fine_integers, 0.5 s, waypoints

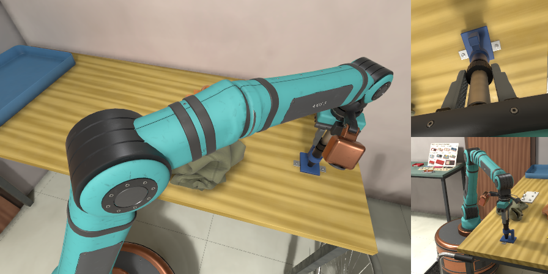R 509 -674 129, 0 0 -100, -21 -98 0, 37. Base. Camera 39 -353 653, 66 6 -75, 10 -100 1
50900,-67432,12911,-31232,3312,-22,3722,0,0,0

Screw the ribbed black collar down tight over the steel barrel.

50933,-67394,12945,-31289,3432,42,5222,1,-6,0
